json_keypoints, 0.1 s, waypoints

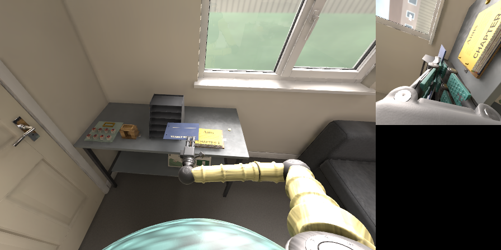R 698 -147 150, 96 -29 0, -2 -3 -100, 2. Base. Head -11 43. Camera 131 -17 808, 72 -14 -68, -19 -98 0
{"arm": {"points": [583.4, -112.7, 150.3, 698.6, -146.6, 160.5, 698.3, -147.3, 138.8]}, "base": [0.0, 0.0, 0.000], "head": [-0.194, 0.750]}

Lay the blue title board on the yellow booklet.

{"arm": {"points": [561.1, -187.2, 149.6, 676.2, -221.3, 159.3, 676.2, -221.2, 139.3]}, "base": [0.6, 0.0, 0.000], "head": [-0.184, 0.738]}
